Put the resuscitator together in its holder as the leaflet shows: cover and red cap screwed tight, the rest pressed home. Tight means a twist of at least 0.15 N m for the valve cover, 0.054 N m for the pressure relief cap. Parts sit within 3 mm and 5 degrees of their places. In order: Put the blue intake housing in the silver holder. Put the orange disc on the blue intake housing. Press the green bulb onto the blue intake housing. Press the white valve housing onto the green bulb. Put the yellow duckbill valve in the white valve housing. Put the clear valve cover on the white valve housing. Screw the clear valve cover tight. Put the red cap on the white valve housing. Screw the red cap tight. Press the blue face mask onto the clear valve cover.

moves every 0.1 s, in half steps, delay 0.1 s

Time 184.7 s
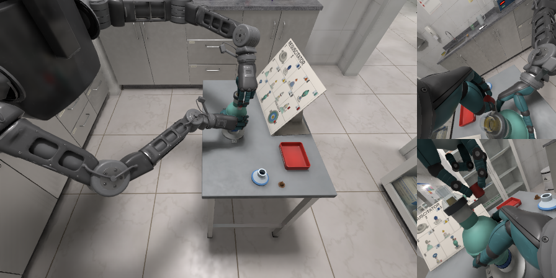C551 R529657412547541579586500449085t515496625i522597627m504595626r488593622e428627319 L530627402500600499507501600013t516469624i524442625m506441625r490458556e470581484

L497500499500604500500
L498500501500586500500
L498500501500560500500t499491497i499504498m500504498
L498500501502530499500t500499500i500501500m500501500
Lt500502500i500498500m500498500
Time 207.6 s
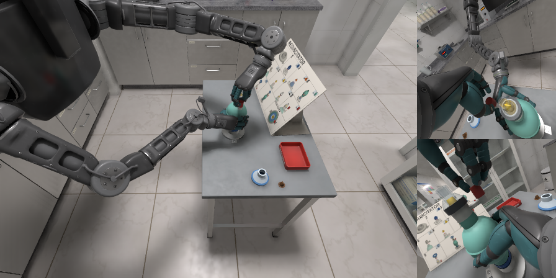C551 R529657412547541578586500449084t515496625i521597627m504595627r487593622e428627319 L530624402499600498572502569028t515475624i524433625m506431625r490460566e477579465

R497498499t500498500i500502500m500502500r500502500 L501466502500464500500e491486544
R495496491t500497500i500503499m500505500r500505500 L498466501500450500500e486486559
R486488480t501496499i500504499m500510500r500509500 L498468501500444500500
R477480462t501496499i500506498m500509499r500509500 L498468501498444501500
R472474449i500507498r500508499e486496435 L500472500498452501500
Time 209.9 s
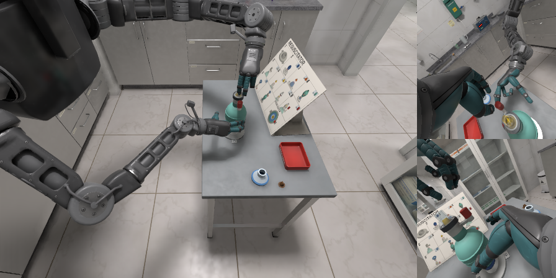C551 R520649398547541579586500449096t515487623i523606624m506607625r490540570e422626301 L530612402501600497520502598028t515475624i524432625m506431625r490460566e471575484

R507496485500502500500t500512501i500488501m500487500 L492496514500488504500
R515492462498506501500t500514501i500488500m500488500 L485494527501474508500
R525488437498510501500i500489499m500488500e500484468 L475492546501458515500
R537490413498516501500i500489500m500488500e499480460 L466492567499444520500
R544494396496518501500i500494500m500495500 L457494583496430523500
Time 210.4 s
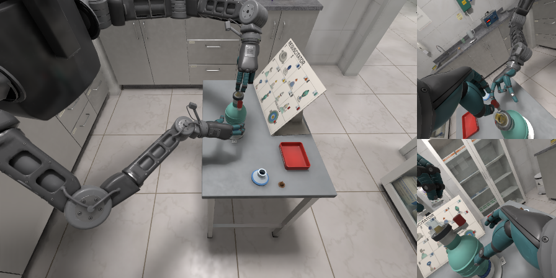C551 R524647388550541576583500445069t515504626i523587625m506589625r490540566e422624295 L526610409494600497498502600028t515475624i524432625m506431625r490460566e464574496

R547506388497520503500t500503498i500497500m500496500 L450500592493422526500
R548522385497520503500t500498500m500499500e489490470 L447506595488420526500
R546540390497522503500t500507500i500494500m500493499r500500499e491496482 L447512595486420525500
R545554395499522503500t500505500i500499500m500499500r501500500e491502493 L447518595483420524500
R540566408499520503500t500503499r500500501e491510505 L446522594480420521500
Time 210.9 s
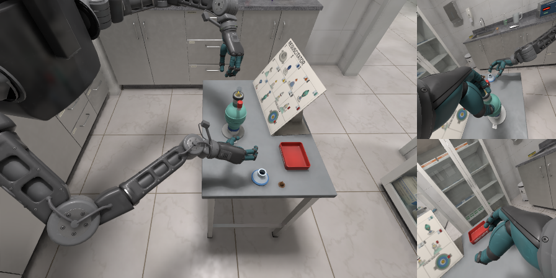C551 R535651362561544566573500432061t515505625i523582625m506582625r490540566e420621289 L514611429481597482440504580028t515475624i524432625m506431625r490460566e443571517

R532570421496518501500t500501500i500501500m500501500r500500501e494514513 L444526594477418517500
R525558441496516501500t500501500i500501500m500501500e495516521 L442528595475418514500
R517544461498510501500t500502500e492522524 L442528595474420510500e348456522
R510526477501506502500e489520521 L442528595472420506500e355454506
R503512490500504500500e494512511 L441526593473422502500e360462493
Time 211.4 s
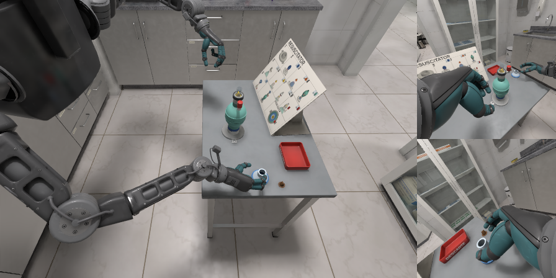C551 R543666344569546556563500423056t515510624i523582625m506582625r490540566e418625292 L500617452493587452402503521028t515475624i524432625m506431625r490460566e405562530

Re498504505 L441522587474426499500e365484483
R500500500 L448516576477434496500e371520477
L458512559481444496500
L471508541486460497500
L484504525490476497500
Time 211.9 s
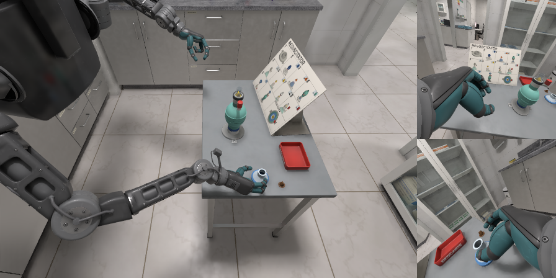C551 R543667342569546555562500422056t515511624i523582625m506582625r490540566e418626294 L487622473530574440410502457028t515475624i524432625m506431625r490460566e368564525

L494502513
hold
hold
hold
R506506504
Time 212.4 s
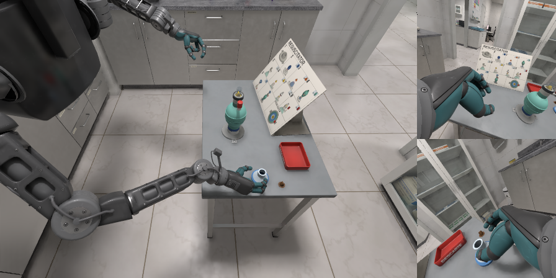C551 R544667342570546555562500422056t515511624i523582625m506582625r490540566e418626294 L486622476535572440413501451028t515475624i524432625m506431625r490460566e366565524

R512512510
R521518516499500503500
R524522519
R524522519
R519524516e509512546
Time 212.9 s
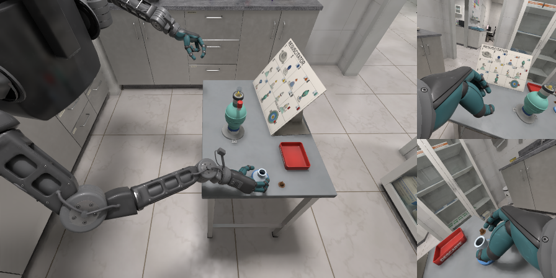C551 R548671345569547555562500422056t515511624i523582625m506582625r490540566e422627301 L486622476535572440413501451028t515475624i524432625m506431625r490460566e366565524

R513520512e504512537
R507514508e501508525
R504504500e504502509
hold
hold
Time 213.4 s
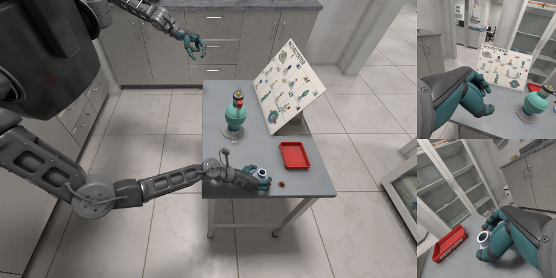C551 R550675348569547555562500422056t515511624i523582625m506582625r490540566e422628307 L486622476535572440413501451028t515475624i524432625m506431625r490460566e366566524

hold
Rt500505500i500495500m500495500
hold
R500500500t500505500i500495500m500495500
Rt500504500i500495500m500495500
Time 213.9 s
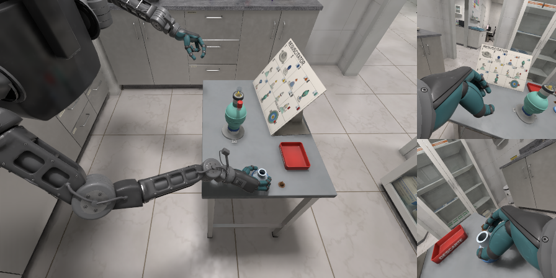C551 R550675347569547555562500422046t515516624i523577625m506578625r490540566e422628307 L486622476535572440413501451028t515475624i524432625m506431625r490460566e366565524

Rt500504500m500495500
Rt500504500i500496500m500495500
Rt500504500i500496500m500495500
Rt500504500i500496500m500496500
Rt500504500i500496500m500496500
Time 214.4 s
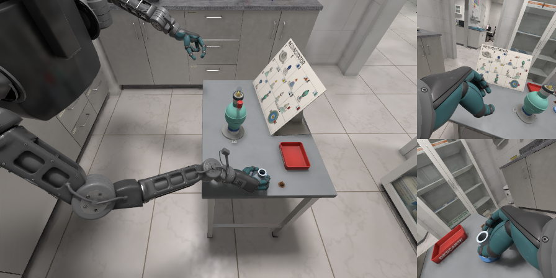C551 R550675347569547555562500422033t515521624i523570625m506570625r490540566e422628307 L486622476535572440413501451028t515475624i524432625m506431625r490460566e366565524

Rt500504500i500496500m500495500
Rt500499500i500496500
Ri500496500m500501500
Ri500496500m500501500
Rt500502500i501500500m500499500
Rt500512498i500497499m500493498r500500498
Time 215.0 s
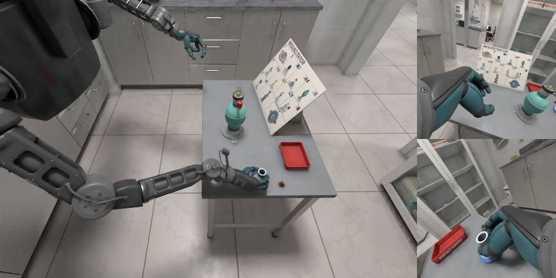C551 R550675347569547555562500421031t515521624i524565626m506569626r490540566e422628307 L486622476535572440413501451028t515475624i524432625m506431625r490460566e366565524

Rt501522495i499492497m500489496r500500497
Rt502527492i498488496m499487495r500500497
R500498500r500500497
R499490503i498487496m499486495r500500497
R498478505r500500497
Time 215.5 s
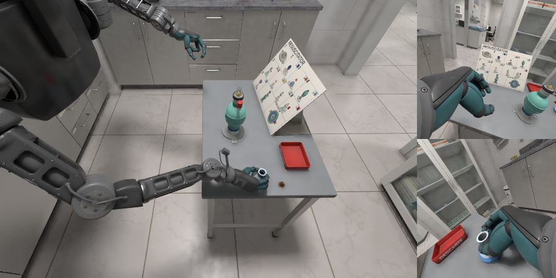C551 R550675347569547555562500421026t515524624i524565625m506567625r490540563e422628307 L486622476535572440413501451028t515475624i524432625m506431625r490460566e366565524

R493454509497500497500r500500497
R489432517491502493500
R482414526482506486500r500501497e494498483
R478404536471508479500e496500495
R471406543456512470500e498504511
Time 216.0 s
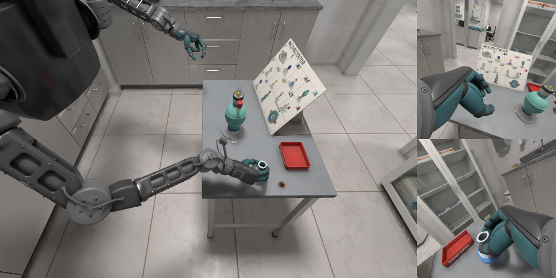C551 R548659352574548548560489420026t515525624i523565625m507566625r490541558e421628303 L486622476535572440413501451028t515475624i524432625m506431625r490460566e366565524

R471416547447516462500r500501499e504508526
R470428550439518459500e512504536
R472436551433518459500
R474446549429518461500m499488495r500501499
R477454545427518461500
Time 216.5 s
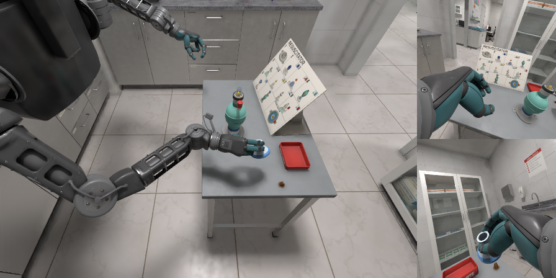C551 R541640362592537514537434434026t515525624i523565625m507566625r490542557e424629311 L486622476535572440413501451028t515475624i524432625m506431625r490460566e366565524

R478460543426518464500
R478462543425520467500
R480464542425520471500
R480466542424518474500e527478513
R482468541422518476500e526476501
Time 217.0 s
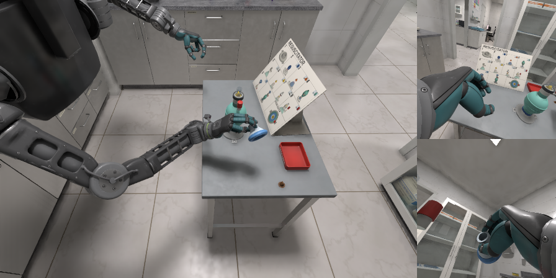C551 R536628372598508482506401489025t515525624i523565625m507566625r490543556e430625318 L486622476535572440413501451028t515475624i524432625m506431625r490460566e366565524

R482470541421518479500e523476493
R482470543421518483500
R480470544420520486500
R479472546420520488500
R481472550419518490500
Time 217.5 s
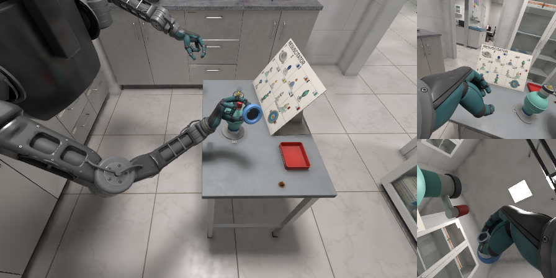C551 R531619383593475473495418556025t515525624i523565625m507566625r490543556e434619314 L486622476535572440413501451028t515475624i524432625m506431625r490460566e366565524

R481472557419518495500
R482474565419518497500
R487482573425518499500e514478492
R492490580430516501500
R500500577443512502500
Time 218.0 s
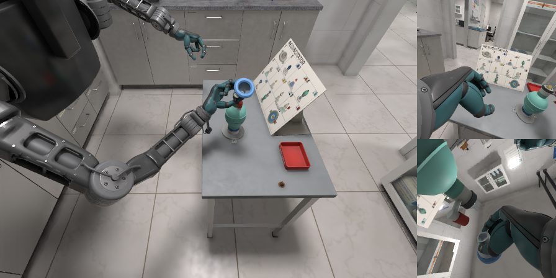C551 R527613399588456483505473596025t515525624i523565625m507566625r490543556e438614310 L486622475535572440413501451028t515475624i524432625m506431625r490460566e366565524

R502508568456510502500
R506512549473506502500
R506512532485504501500
R505508513
R501504504498500501500
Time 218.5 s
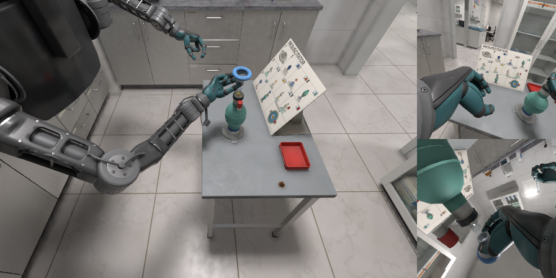C551 R528615413588453490512501599025t515525624i523565625m507566625r490543556e439614317 L486622476535572440413501451028t515475624i524432625m506431625r490460566e366565524

R500500500
hold
hold
R500504500497500497500
R502510499493500494500
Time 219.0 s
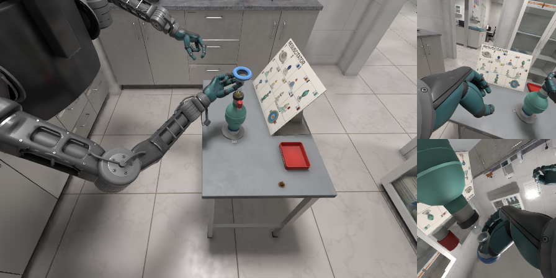C551 R528615413588453491511502599025t515525624i523565625m507566625r490543556e439614317 L486622476535572440413501451028t515475624i524432625m506431625r490460566e366565524

R502520499490500491500
R502524499490500491500
R500528500493500494500
R502526499
R500528500499500498500
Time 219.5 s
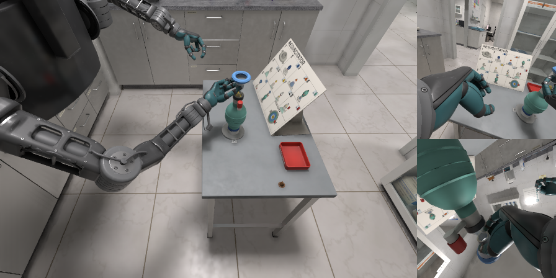C551 R528621413585447494512508599025t515525624i523565625m507566625r490543556e439614319 L486622476535572440413501451028t515475624i524432625m506431625r490460566e366565524

R500526500
R500522500
R500516500
R500512500
R500512500
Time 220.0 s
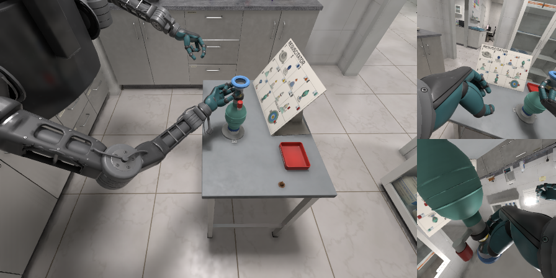C551 R528625413584447494512507599025t515525624i523565625m507565625r490543556e439615321 L486622476535572440413501451028t515475624i524432625m506431625r490460566e366565524

hold
hold
R497506497
R497504497t505524493i499486496
R497498499
R500494500
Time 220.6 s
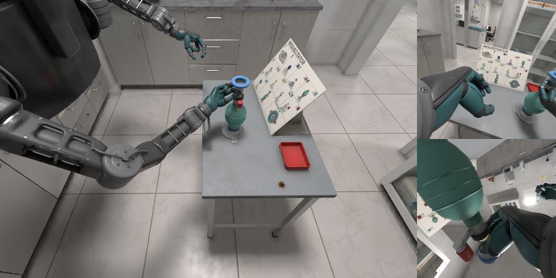C551 R528625413584447494512507599025t515524624i523565625m507565625r490543556e439615321 L486622476535572440413501451028t515475624i524432625m506431625r490460566e366565524

R499490498
R499490498
R502490499
hold
R501496502
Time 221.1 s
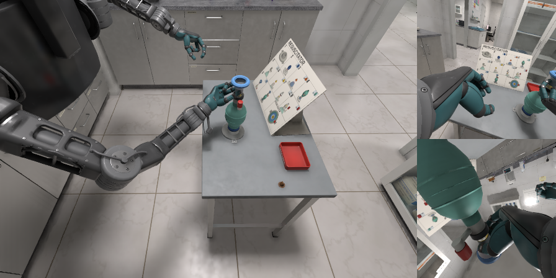C551 R528624413585447494512508599025t517524624i524565625m507565625r490543556e439615320 L486622476535572440413501451028t515475624i524432625m506431625r490460566e366565524

hold
Rt501525493
R501502502500502500500
R501504502500504500500
R500506500500504500500
R502506499500504500500t501519495i498490497m499492497
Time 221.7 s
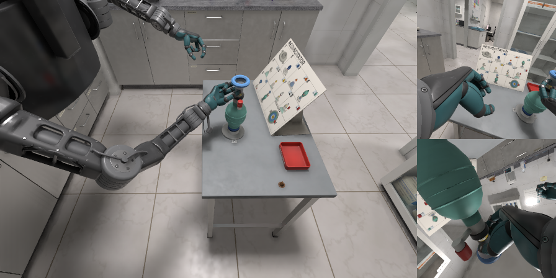C551 R528624413584447493513508599025t516524624i524565625m507565625r490543556e438616321 L486622476535572440413501451028t515475624i524432625m506431625r490460566e366565524

Rt500507499i499497499m500497499
Rt500499500i500501500m500501500
Rt500497500i501503500m500503500
Rt500495500i500505500m500505500
Rt499489500i500513500m500513500r500498504
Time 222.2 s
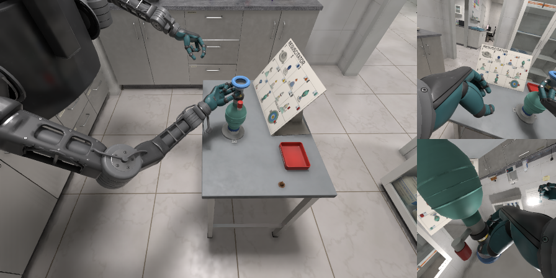C551 R528625413584447492515508599031t516522625i524568626m507567625r490543556e438616321 L486622476535572440413501451028t515475624i524432625m506431625r490460566e366565524

Rt499493500i500510500m500511500r500499505
Rt499497500r500499506
Rm499501500r500499506
hold
R497500499r500499503
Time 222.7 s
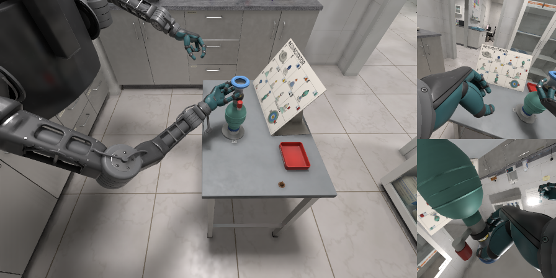C551 R528625413584447492515508599049t515514625i524579626m506578625r490541564e438616321 L486622476535572440413501451028t515475624i524432625m506431625r490460566e366565524

R487500501
R471500503r500500501e496506489
R445500506e488514481
R424500508e477522474
R409500509e471528475
